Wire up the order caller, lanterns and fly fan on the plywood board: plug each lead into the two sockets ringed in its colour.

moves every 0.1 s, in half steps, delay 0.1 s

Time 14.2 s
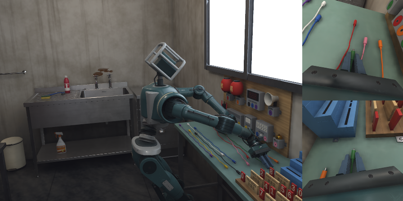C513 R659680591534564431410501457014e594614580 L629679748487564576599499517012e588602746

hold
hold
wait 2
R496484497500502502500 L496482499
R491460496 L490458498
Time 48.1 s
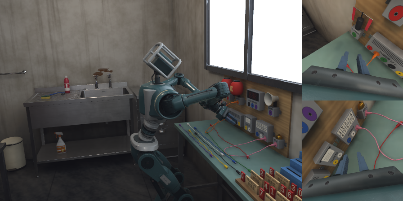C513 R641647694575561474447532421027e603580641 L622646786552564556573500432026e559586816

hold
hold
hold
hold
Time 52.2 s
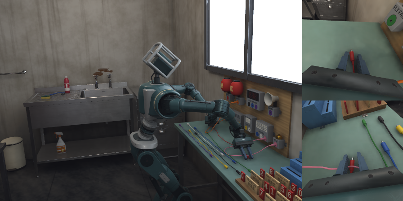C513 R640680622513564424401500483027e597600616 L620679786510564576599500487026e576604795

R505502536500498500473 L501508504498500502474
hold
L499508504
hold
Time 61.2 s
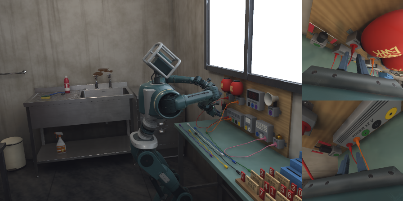C513 R633653771572555542508553415021e600593681 L639618790581555481519443420023e529588836

R432456419487524502500 L465498489511494506500
R438458412487524502500 L462502484511492506500e494486499
R443462407485524503500 L463504480511492506500
R449466400485526503500 L462510476511490506500
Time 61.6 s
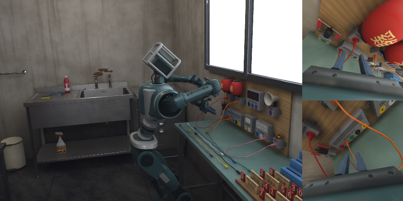C513 R621645756576559527496546411021e599581676 L633618788580559488525449417039e527586837

R455470397487526506500 L463514470511490506500
R463474391487528506500 L462518464511488506500
R471480388487528506500 L463520462511486506500
R480486386486528507500 L462526458511486506500
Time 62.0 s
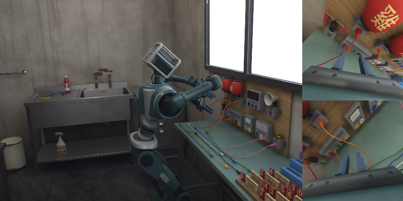C513 R610637731577563504476536410021e599574669 L623621781577563501535458416039e529584835

R487490381488528508500e491458443 L463530452511486506500
R497496381490528508500e488458436 L465532448511486506500
R505502381490528510500 L465534448511486506500
R514508380490526510500 L468538445511486508500e579478442
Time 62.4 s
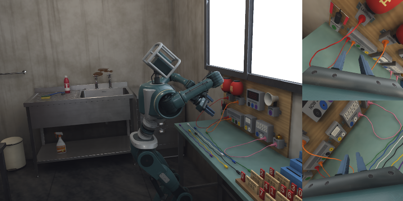C513 R608636706573567484457527414021e598566657 L616628770574566514545467417039e540580830

R519512385492524509500 L472540446509486508500e579480432
R521516386492524509500 L472540444509484506500e582490425
R524518389494524509500 L472540444509484506500
R528520391495524507500 L476542444509486506500
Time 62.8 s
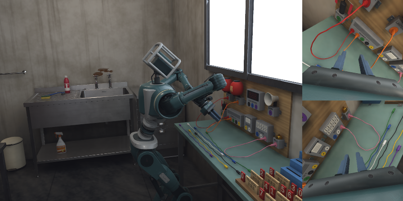C513 R612639681564570468441518422021e597567637 L609636758568568527556475421039e557577816

R527522393495522507500 L476542446507486505500
R527522393495522505500 L478544447507486505500
R527522393495522505500 L478542449507486505500e549512408
R525524393495522505500 L477544451507486505500e538494400
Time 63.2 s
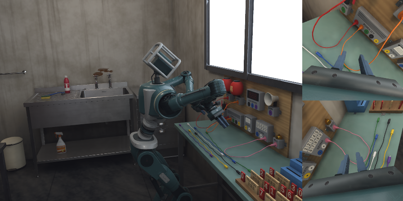C513 R618643658554572456428513432021e592572616 L605645746562569538565482426039e572580798

R523524393495522503500 L479544453505484505500e529486398
R520524390495524503500e455540428 L480544455505484505500e523498407
R517524393493524503500e454550434 L482540460505486505500e517504414
R513526393493522503500e453558438 L483540464507484505500e512516421
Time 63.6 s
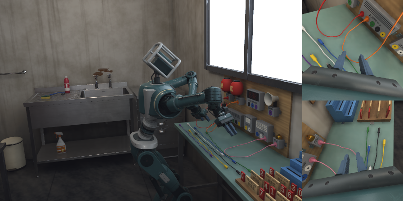C513 R623648638545572447418509443021e583579600 L601653737556569547573487433039e579580777

R513528393492522500500e454560446 L484538468507484505500
R511532394492524500500e459550459 L487538473507484505500
R511538394491526502500e467542471 L489536482507484504500
R510544398491524502500e474536478 L494530491507482504500
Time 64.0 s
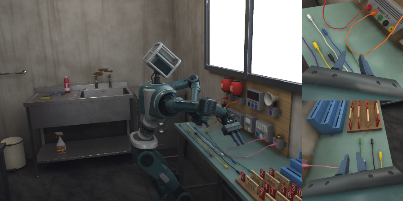C513 R626655611532569434408504460021e573591588 L597663730546568558582494443039e582585762

R509546404489524502500 L499524496507482504500
R509540426491520502500 L502516502507484504500
R506532448494514501500e500518498 L503510507507488504500
R505518476498506500500 L503504507
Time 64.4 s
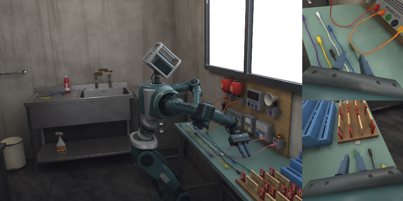C513 R628665592518565426403500476021e570597586 L597668729536565567588499453039e582591756

R502506492500502500500
hold
R500500502 L500500500
hold
hold
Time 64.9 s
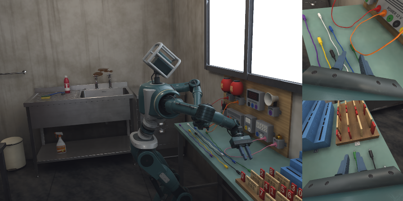C513 R629666590517564425403500478021e570598585 L597668730535564568589500454039e582592755

R498500502
hold
hold
hold
R498530487 L514522523500500500496
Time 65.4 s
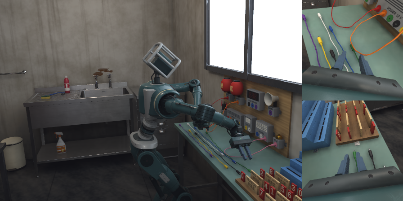C513 R628666591517564425403500478021e570599585 L597668730535564568589500454039e582592755

R498558477 L524544544
R503562476 L527548548
R506548479e503520505 L522540541
R503534484e502518502 L516528532
